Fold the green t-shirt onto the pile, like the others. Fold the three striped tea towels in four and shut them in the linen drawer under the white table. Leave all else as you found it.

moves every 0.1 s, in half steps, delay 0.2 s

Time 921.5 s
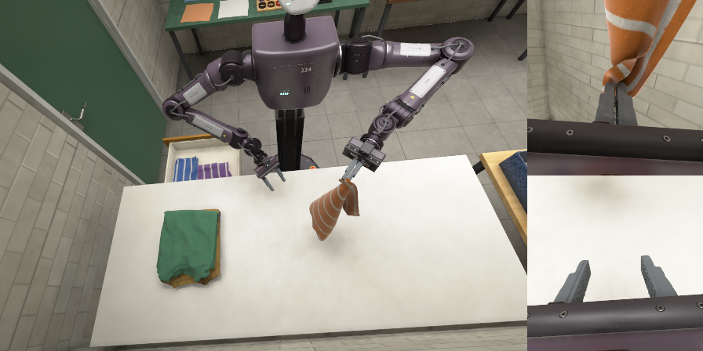C564 R498766364548567443424500435061e395693426 L548671322438507422579504438002e648655427

hold
hold
L500500503
hold
hold
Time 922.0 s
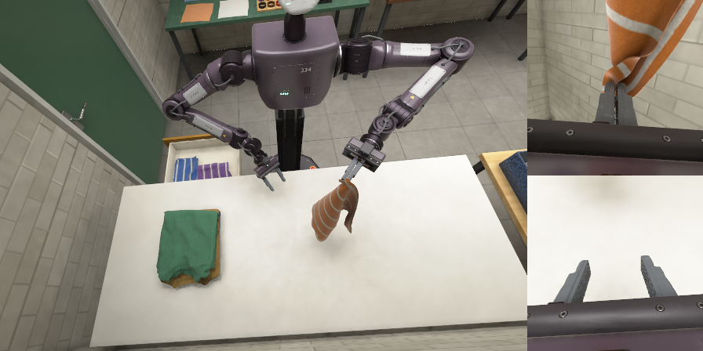C564 R498766364548567443424500435061e395693426 L548671322438507422579504438002e647655427

hold
hold
hold
hold
hold
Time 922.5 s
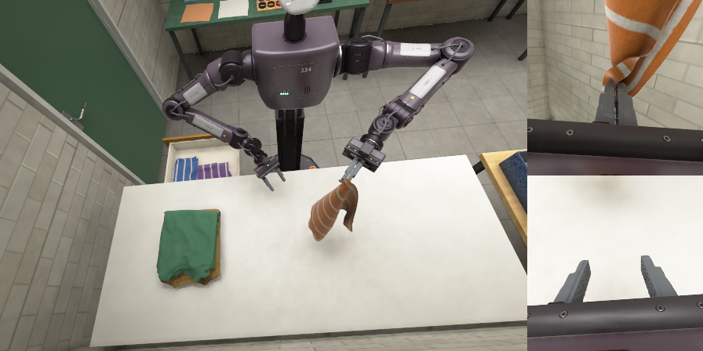C564 R498766364548567443424500435061e395693426 L548671322438507422579504438002e647655427

hold
hold
hold
hold
hold
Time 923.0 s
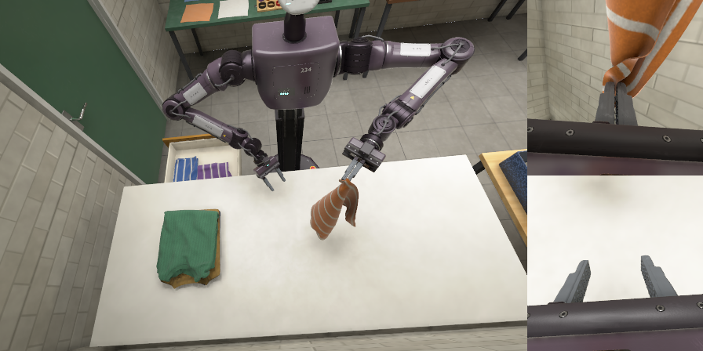C564 R498766364548567443424500435061e395693426 L548671322438507422579504438002e647655427

hold
hold
hold
hold
hold
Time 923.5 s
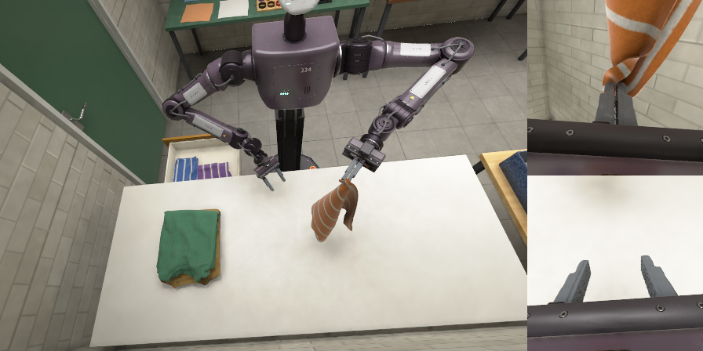C564 R498766364548567443424500435061e395693426 L548671322438507422579504438002e647655427

hold
hold
hold
hold
hold
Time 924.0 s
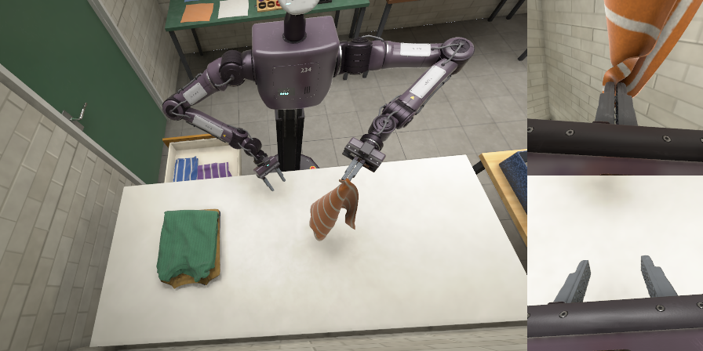C564 R498766364548567443424500435061e395693426 L548671322438507422579504438002e647655427

hold
hold
hold
hold
hold
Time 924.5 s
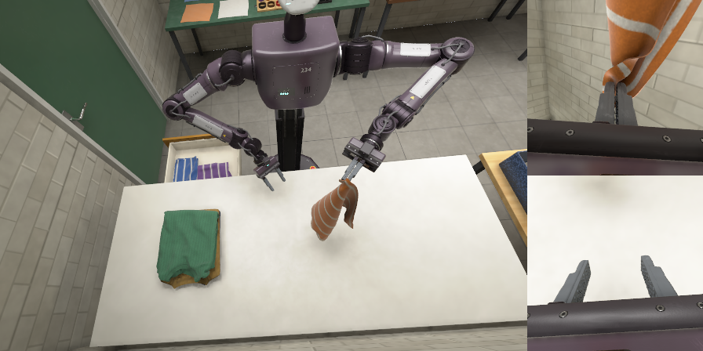C564 R498766364548567443424500435061e395693426 L548671322438507422579504438002e647655427

hold
hold
hold
hold
hold
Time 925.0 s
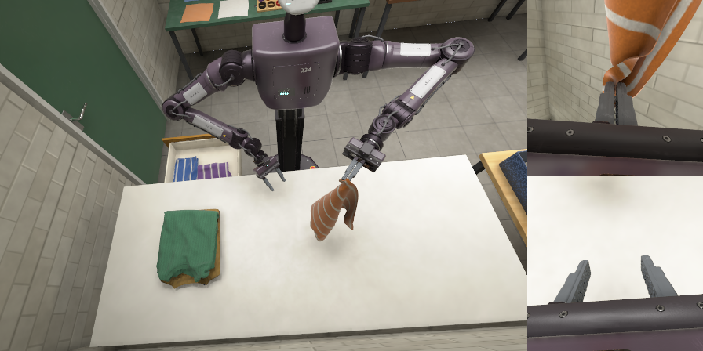C564 R498766364548567443424500435061e395693426 L548671322438507422579504438002e647655427

hold
hold
hold
hold
hold
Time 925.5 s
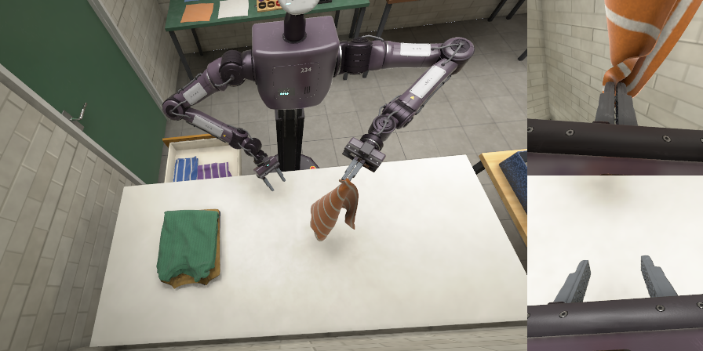C564 R498766364548567443424500435061e395693426 L548671322438507422579504438002e647655427

hold
hold
hold
R470494498504508502495 L466496511499510499500
R441488493508518506491 L433496520499520499500
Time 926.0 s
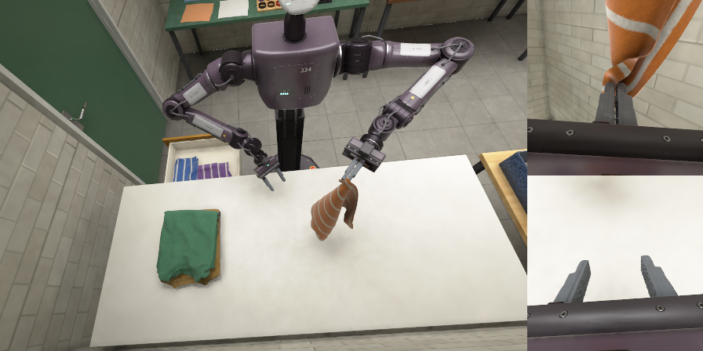C564 R498766364548567443424500435061e395693426 L548671322438507422579504438002e647655427

R428488491510522507500 L420498521500524500500
R428488491510520504500 L420498521500526500500
R431488491510520504500 L423496521499526499500
R432488493510520507492 L426496524499524501500
R432488493510520507500 L426496524499524501500e473480443
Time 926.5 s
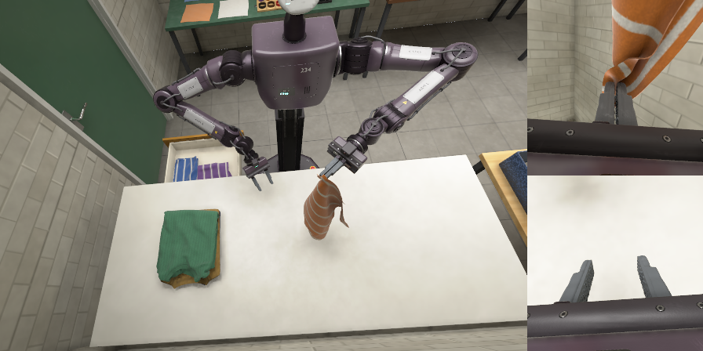C564 R481763362535573442414501449052e390683428 L530670326424507435565503424002e644651416

R432488496510520504500 L426498524500524500500e470478443
R431492500508520503500 L427498525500524500500e467486446
R431498506508518503500 L429500527500522500500e463490447
R431500508506518503500 L429500527500520500500e460490447
R432500510506518503496 L429498527500520500500e454492447
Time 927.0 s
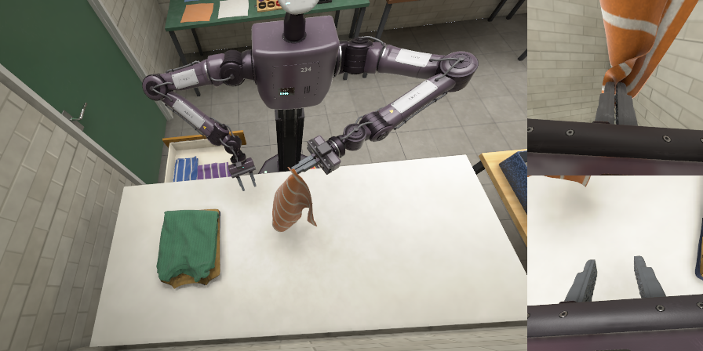C564 R464761360522579443406501465045e387668430 L511670332412507452548503412002e636647401

R432502510507518502500 L432498527499520501500e454496450
R432500510507518502495 L432500527499522501500
R432500510507518502500 L432500527500522500500
R432500510507516502500 L430498528500520500500
R432500510507516502500 L432500527500520500500
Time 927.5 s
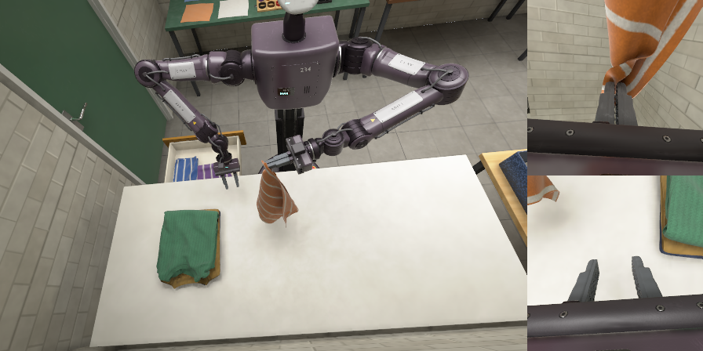C564 R442761362509584446401501484040e386654433 L488670339404507473527503404002e624645387

R438500510507516502500 L437498527500520500500e446498463
R463498508504510502497 L464498518
R490498504501504501497 L493498507
L507498504499500501500
hold
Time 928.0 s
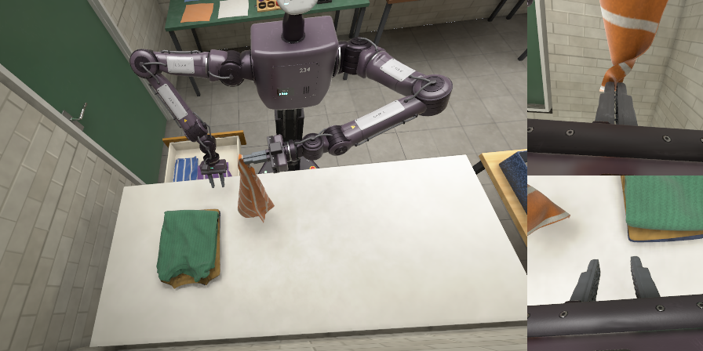C564 R427762364502587450400500496037e387645435 L472671344401507487513504401002e611645377

hold
hold
hold
hold
R501498504
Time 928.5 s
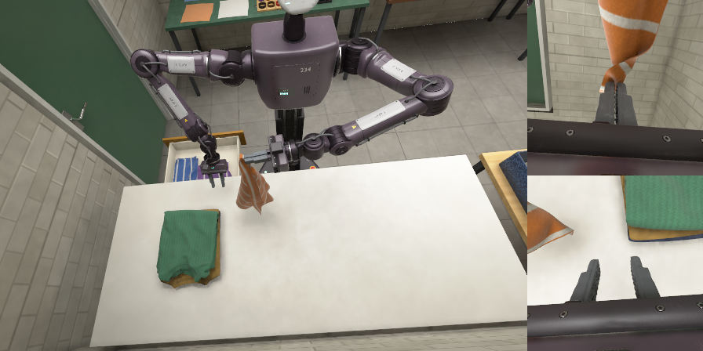C564 R428762364502587450400500497037e387645435 L473671344401507487513503401002e612645377

R501498504
hold
hold
L501498501
hold
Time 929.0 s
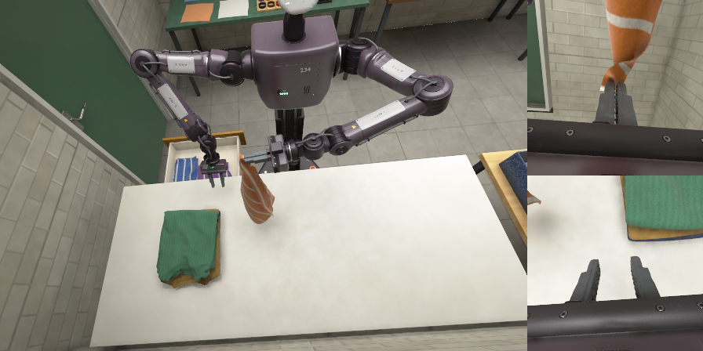C564 R427762364502587450400500496037e387645435 L473671344401507487513503401002e612645377

hold
hold
hold
hold
hold
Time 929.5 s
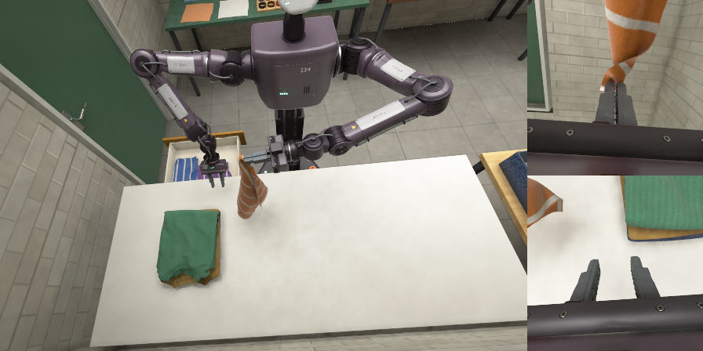C564 R427762364502587450400500496037e387645435 L473671344401507487513503401002e612645377

hold
hold
hold
hold
hold
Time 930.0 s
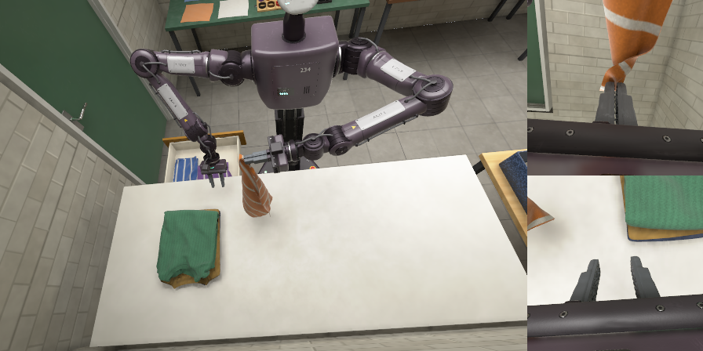C564 R427762364502587450400500496037e387645435 L473671344401507487513503401002e612645377

hold
hold
hold
hold
hold
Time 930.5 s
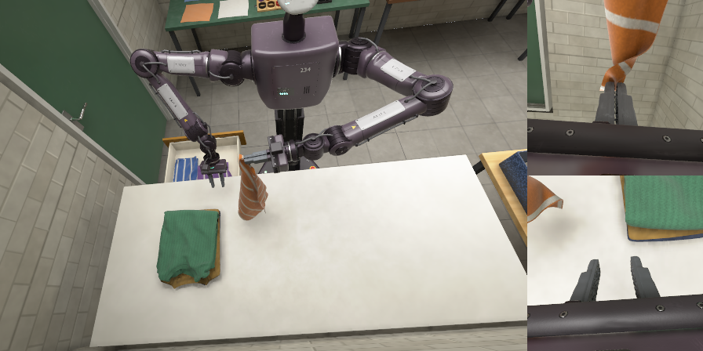C564 R427762364502587450400500496037e387645435 L473671344401507487513503401002e612645377

hold
hold
hold
R521498491496486498503 L520496503
R544500480490470496500 L535492502
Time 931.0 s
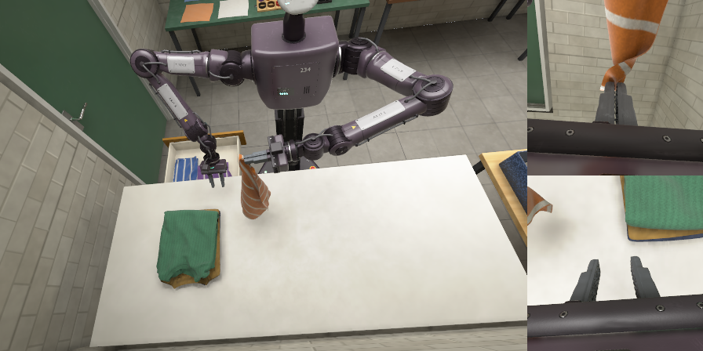C564 R427762364502587450400500496037e387645435 L473671344401507487513503401002e612645377

R551500476487466495500 L542492504500500500500
R553500477487468495505 L542492504
R550500477490468496500 L540492504500500500500
R549500478490466496500 L538492502500498500500
R549498478489466494500 L538492502
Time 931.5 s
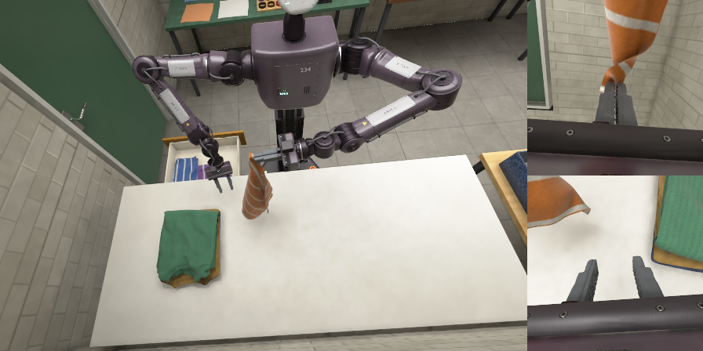C564 R437762358517582446404502473042e387650433 L481669344401507487514503401002e618645382

R550500477489466494500 L540492504e522494523
R550500477489466497500 L540492504500500500500
R550498480489468497503 L538492502
R548498481489468494500 L540492501500498500500
R548500481490468493504 L540492504
